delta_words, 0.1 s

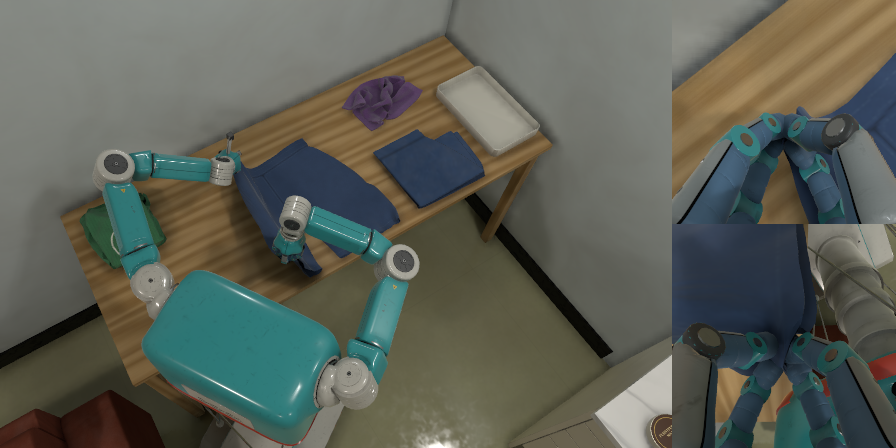R -139 1371 629, -18 98 -10, -26 -14 -96, 7, tips 0 -14 119, 5 0 122, 0 7 124, -9 0 122. L -342 1442 1015, -5 70 72, 83 -38 42, 0, tips 0 6 122, 3 0 125, 0 -6 125, -10 0 119. Base. Camera 2351, 0 88 47, 100 0 0

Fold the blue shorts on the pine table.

R left 10 up 1 near 1 ccw 2 close 7t500524482i462500455m500458450r540500457 L left 24 up 1 near 7 ccw 2t500470472i456500447m500543446r535500466 B502502485
